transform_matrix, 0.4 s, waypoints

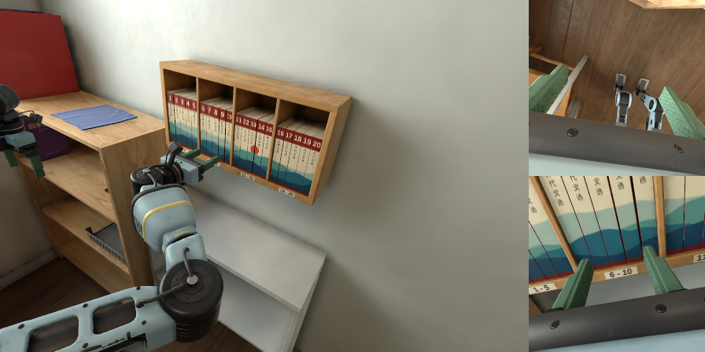R 715 -254 320, 99 -15 0, -15 -99 0, 61. L 506 249 222, 0 0 -100, 0 -100 0, 110. Base. Camera 128 -628 685, 82 25 -52, 36 -93 12
right matrix: 0.000 -0.145 0.989 0.715 -0.004 -0.989 -0.145 -0.254 1.000 -0.004 -0.001 0.320; gripper: 0.061
left matrix: 1.000 0.000 -0.001 0.506 0.000 -1.000 -0.001 0.249 -0.001 0.001 -1.000 0.222; gripper: 0.110
base: 0.000 0.000 0.000

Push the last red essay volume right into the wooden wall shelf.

right matrix: 0.082 -0.149 0.985 0.595 -0.017 -0.989 -0.148 -0.294 0.996 -0.005 -0.084 0.318; gripper: 0.110
left matrix: 1.000 0.000 0.000 0.505 0.000 -1.000 0.001 0.248 0.000 -0.001 -1.000 0.222
